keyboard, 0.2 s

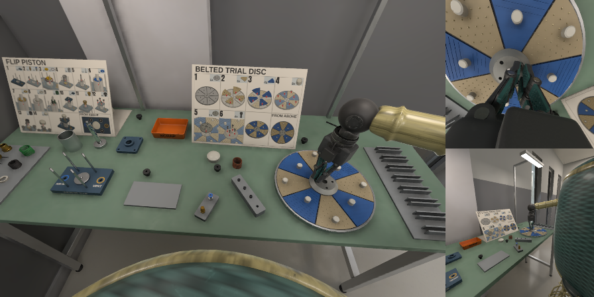R 324 547 400, -7 100 -5, -57 0 82, 8. Base. Head 17 47. Camera 602, 0 73 69, 100 0 0

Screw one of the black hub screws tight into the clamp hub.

> a2 w7 e21 x8
